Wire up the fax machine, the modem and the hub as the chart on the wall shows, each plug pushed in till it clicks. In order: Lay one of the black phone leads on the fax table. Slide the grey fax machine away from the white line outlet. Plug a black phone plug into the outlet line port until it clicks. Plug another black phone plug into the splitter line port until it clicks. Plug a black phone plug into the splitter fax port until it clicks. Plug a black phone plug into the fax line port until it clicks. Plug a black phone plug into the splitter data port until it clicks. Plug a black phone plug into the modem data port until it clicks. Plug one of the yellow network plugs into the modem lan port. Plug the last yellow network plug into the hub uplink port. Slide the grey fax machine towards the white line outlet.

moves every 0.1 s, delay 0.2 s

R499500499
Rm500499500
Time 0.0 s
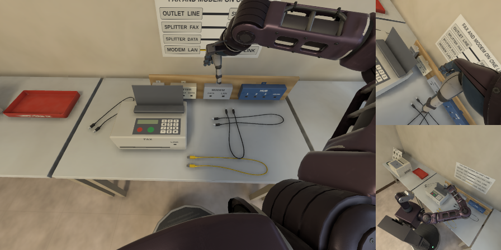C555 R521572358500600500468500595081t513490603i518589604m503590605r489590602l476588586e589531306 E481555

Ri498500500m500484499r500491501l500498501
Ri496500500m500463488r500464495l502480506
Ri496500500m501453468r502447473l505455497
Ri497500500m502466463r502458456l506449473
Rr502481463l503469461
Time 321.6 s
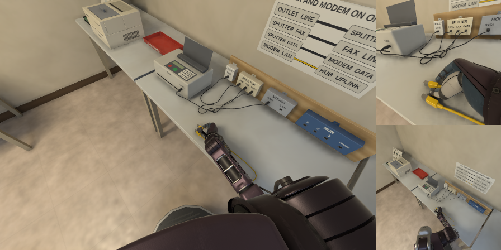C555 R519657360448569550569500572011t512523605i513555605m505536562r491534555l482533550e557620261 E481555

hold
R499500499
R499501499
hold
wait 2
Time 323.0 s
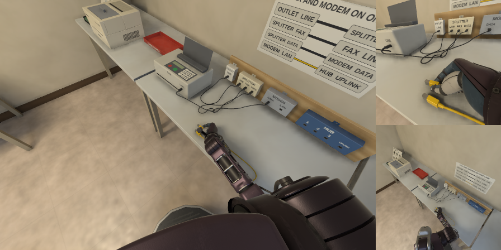C555 R519657360448569550569500572001t513530605i513550606m505536562r491534555l482533550e557621261 E481555

Rt501520492i503481492m500500497r500500497
Rt500515495i502486495l501500498
Rt500512496i499488496m500500497r500500498l501501498
Rr500500498
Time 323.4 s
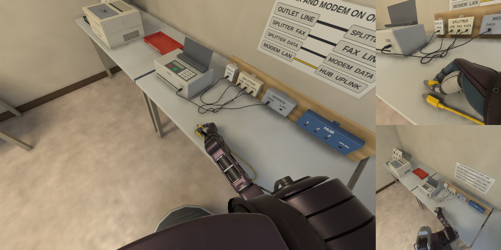C555 R519657360448569550569500572000t513531605i518548606m505536560r491534553l482533548e557621261 E481555

Rm500500497r500500498l500500498
Rr500500498l500500498
hold
Rm500500498r500501498l500500498
R500497499
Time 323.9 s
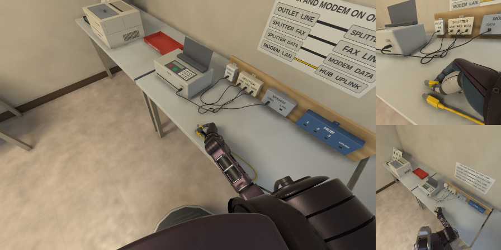C555 R519657360448569550569500572000t513531605i513549607m505536556r492534550l482534545e557621261 E481555

R501491499499502502500
R505484500500504506500m500501499r500501499l500501499
R512479500500507509500
R520478501500510512500
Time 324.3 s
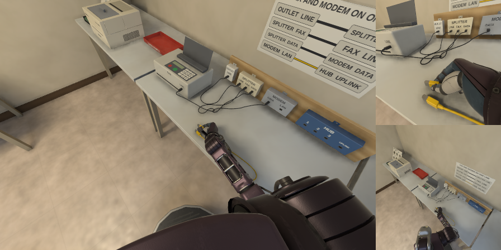C555 R519655359448569550570501571000t512531605i513549607m505537555r492535549l482534544e557620261 E481555

R527480501500512515500
R532484501500513517500
R533487500500513517500m500500499r500501499e512497491
R532490500500513517500t501514496i502486495e510497492
